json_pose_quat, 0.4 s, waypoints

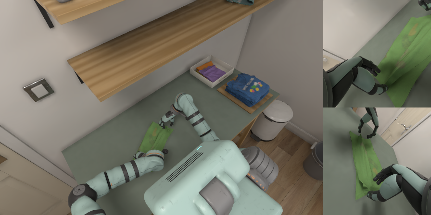R 531 -243 823, 1 1 -100, 40 92 1, 29, tips 12 19 105, 18 60 105, 4 60 105. L 446 -15 819, 2 1 -100, -96 -29 -2, 34, tips 12 -16 105, 18 -63 105, 4 -63 105. Base. Camera 63 92 1720, 52 -34 -78, -62 -78 -7
{"right": {"position": [0.531, -0.243, 0.823], "rotation": [0.002, 0.203, 0.979, 0.007], "gripper": 0.029, "thumb": [0.012, 0.019, 0.105], "index": [0.018, 0.060, 0.105], "middle": [0.004, 0.060, 0.105]}, "left": {"position": [0.446, -0.015, 0.819], "rotation": [0.008, -0.802, 0.597, -0.005], "gripper": 0.034, "thumb": [0.012, -0.016, 0.105], "index": [0.018, -0.063, 0.105], "middle": [0.004, -0.063, 0.105]}, "base": [0.000, 0.000, 0.000]}

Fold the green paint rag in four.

{"right": {"position": [0.500, -0.177, 0.863], "rotation": [0.001, 0.413, 0.911, 0.000], "thumb": [0.012, 0.018, 0.105]}, "left": {"position": [0.468, -0.023, 0.811], "rotation": [-0.013, -0.805, 0.593, 0.012], "gripper": 0.035, "index": [0.018, -0.064, 0.105]}}
